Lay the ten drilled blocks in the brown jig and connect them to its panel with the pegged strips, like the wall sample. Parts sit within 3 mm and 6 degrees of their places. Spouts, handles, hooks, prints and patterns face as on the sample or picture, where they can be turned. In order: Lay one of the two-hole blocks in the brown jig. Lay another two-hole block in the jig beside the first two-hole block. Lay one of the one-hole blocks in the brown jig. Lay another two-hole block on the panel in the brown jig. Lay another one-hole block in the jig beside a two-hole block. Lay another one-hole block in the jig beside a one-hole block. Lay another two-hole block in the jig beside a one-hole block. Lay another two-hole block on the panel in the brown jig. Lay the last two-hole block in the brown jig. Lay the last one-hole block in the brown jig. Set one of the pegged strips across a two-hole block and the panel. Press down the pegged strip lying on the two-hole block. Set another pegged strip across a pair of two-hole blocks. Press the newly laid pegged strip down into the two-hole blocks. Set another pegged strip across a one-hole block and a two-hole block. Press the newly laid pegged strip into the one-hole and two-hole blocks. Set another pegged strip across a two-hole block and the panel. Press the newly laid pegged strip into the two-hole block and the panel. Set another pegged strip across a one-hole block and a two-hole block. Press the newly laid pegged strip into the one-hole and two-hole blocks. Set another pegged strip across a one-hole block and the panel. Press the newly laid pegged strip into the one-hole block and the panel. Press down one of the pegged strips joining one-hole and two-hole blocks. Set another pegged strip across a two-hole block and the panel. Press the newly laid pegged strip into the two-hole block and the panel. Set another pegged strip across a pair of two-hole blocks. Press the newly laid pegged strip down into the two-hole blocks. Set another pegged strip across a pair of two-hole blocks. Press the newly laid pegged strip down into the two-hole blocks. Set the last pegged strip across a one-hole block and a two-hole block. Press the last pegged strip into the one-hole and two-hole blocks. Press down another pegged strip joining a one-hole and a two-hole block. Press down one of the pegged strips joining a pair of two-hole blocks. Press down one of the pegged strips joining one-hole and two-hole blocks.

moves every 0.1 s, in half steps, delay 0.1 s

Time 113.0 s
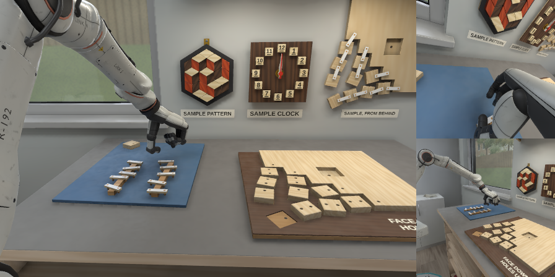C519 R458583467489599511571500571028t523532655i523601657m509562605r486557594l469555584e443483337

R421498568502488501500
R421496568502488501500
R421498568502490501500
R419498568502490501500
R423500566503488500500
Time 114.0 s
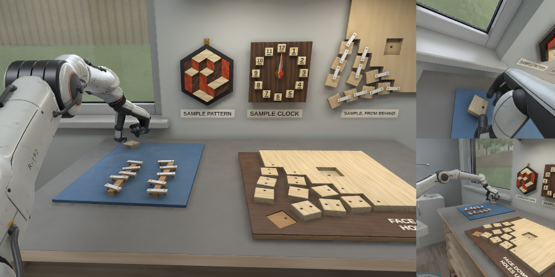C519 R418585501487599508556501583028t523532655i523601657m509562605r486557594l469555584e428516364

hold
hold
hold
hold
R501498498
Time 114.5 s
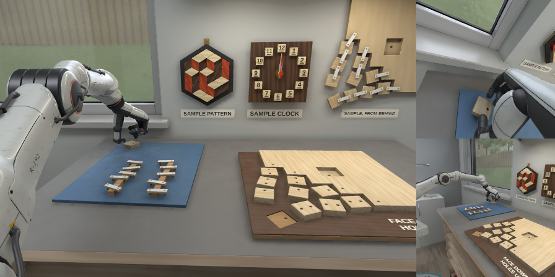C519 R417587503487599509555500584028t523532655i523601657m509562605r486557594l469555584e428518365

R504502501
R509508505502502501500
R509512505
R504512501499502502500
R500510500
R500508500
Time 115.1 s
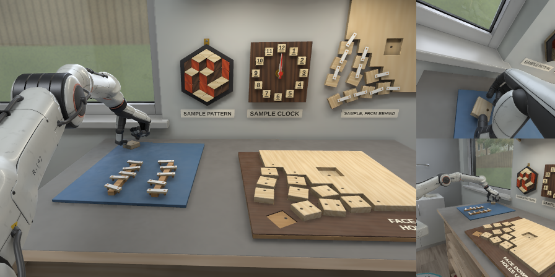C519 R418590504487599509556500583028t523532655i523601657m509562605r486557594l469555584e428522366

R500506497
hold
hold
hold
Rt501508500i500495500
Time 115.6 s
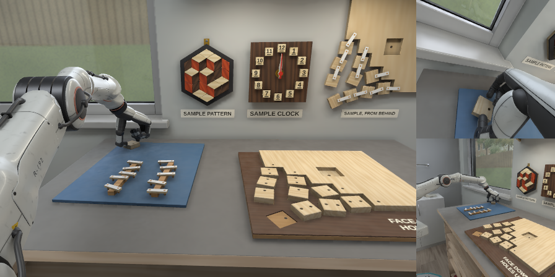C519 R418591504487599509556500583028t523532655i523601657m509562605r486557594l469555584e428522366

hold
Ri500495500
Rt500501499i500498499
Rt500504498i501494498m500500497r500500497l501501498
Rt501508497i502491497m500500495r500500496l501501496
Rt501509497r500500496l502501496
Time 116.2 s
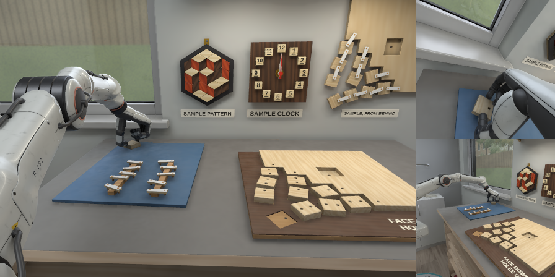C519 R418591504487599509556500583024t523535655i523599657m509562604r486557593l469555584e428522366

Ri501491497m500500495r500500496l501501496
Rt501510497m500500496r500500496l501501497
Rm500500496r500501496l500501497
Rm500500496r500501496l500501497
Rm500500496r500501496l500501497
